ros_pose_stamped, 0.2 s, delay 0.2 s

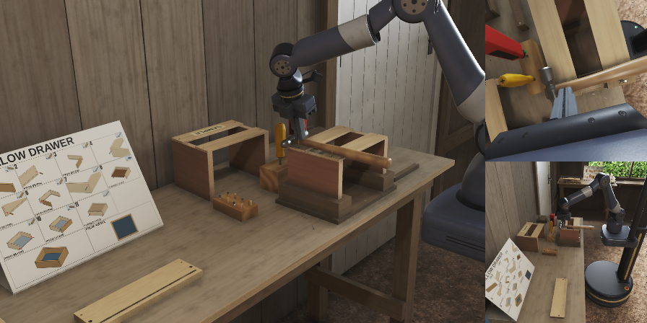R 533 148 205, 2 -30 -95, -100 1 -3, 2. Base. Camera -401 1343 714, 65 -67 -36, -73 -68 -3
pose: {position: {x: 0.5328, y: 0.1477, z: 0.2053}, orientation: {x: 0.695, y: -0.703, z: 0.117, w: 0.100}}
gripper: {position: 0.0020}
base: {forward: 0.0000, left: 0.0000, turn_left: 0.000}

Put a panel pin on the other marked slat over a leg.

pose: {position: {x: 0.5330, y: 0.1454, z: 0.2056}, orientation: {x: 0.695, y: -0.703, z: 0.117, w: 0.100}}
gripper: {position: 0.0000}
base: {forward: 0.0000, left: 0.0001, turn_left: 0.000}
